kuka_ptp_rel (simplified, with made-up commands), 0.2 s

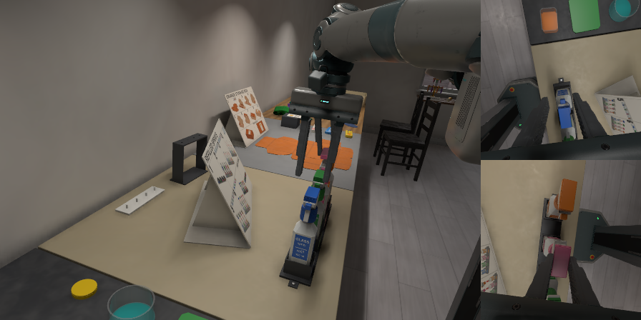R joints 107 6 -111 107 -67 73 2, 443 33 260, -18 -11 -98, -98 2 18, 28. L joints 118 69 -115 131 -82 85 -30, 440 357 311, 0 0 -100, 100 0 0, 45. Torso joints 847. Base. Camera 376 998 563, 31 -88 -36, -93 -36 9

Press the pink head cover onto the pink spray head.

R: PTP_REL {A1 0.02, A2 -0.08, A3 0.02, A4 -0.01, A5 0.01, A6 0.01, A7 0.08}
R: GRIP(18.1)
L: PTP_REL {A1 0.02, A2 0.12, A3 -0.01, A4 0.03, A5 -0.02, A6 0.02, A7 -0.07}
